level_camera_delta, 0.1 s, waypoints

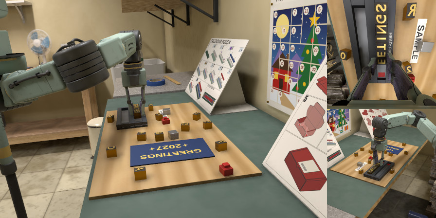R -116 270 928, -1 100 0, 99 1 14, 25. Camera 1177, -2 28 96, 100 7 0

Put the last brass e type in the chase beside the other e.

R500500500501500499497
